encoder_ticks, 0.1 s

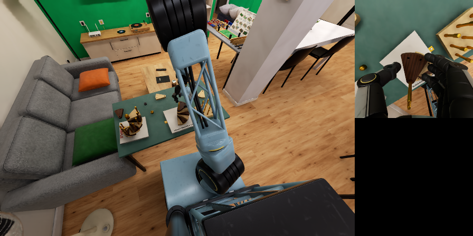R joints -23 32 -30 119 26 35 101, 623 -17 912, 1 -2 -100, -57 -82 1, 69, tips 0 -45 175, 30 34 178, 0 47 179, -30 33 178. Torso joints 499. Base. Camera 8 185 1638, 54 -14 -83, -25 -97 0
1783,2415,1706,3399,2345,2446,3192,69,0,-45,175,30,34,178,0,47,179,-30,33,178,499,0,0,2048

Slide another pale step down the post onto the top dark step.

1776,2406,1698,3397,2336,2459,3200,66,0,-44,175,30,41,178,0,45,179,-30,40,179,499,0,0,2048
